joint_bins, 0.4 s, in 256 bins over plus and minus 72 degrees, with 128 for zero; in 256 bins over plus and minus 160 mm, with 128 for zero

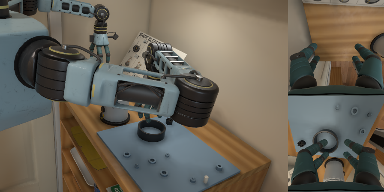R joints 80 56 -83 113 -95 91 62, 437 -211 122, -1 0 -100, -100 9 1, 39, tips 19 -28 131, 19 28 131, -19 28 131, -19 -28 131. L joints 105 34 -112 68 -73 82 -77, 584 233 160, 0 0 -100, -31 -95 1, 91, tips 18 53 131, 19 -54 131, -19 -53 131, -19 53 131. Torso joints 758. Base. Camera -208 -672 577, 71 55 -44, 65 -75 10

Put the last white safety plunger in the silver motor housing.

121 152 129 126 127 120 115 91 128 128 128 128 128 128 128 128 128 128 128 128 128 128 128 128 128 128 128 208 128 128 128 128 128 128 128 128 128 128 128 128 128 128 128 128
